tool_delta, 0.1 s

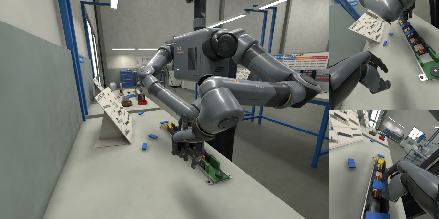R 83 343 793, -21 96 16, -8 -18 98, 8, tips 16 29 123, 25 64 124, 6 45 64, -13 42 57. L 65 290 437, -3 100 3, 62 4 -78, 12, tips 17 -26 123, 25 -66 125, 6 -44 75, -13 -40 67. Base. Camera 410, -1 27 96, 100 3 0

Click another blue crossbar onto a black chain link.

R499500500500500501492t504517495i499483494m500500500r500499500 L500500500500500500501t500500500i500500500m500500500r500501499
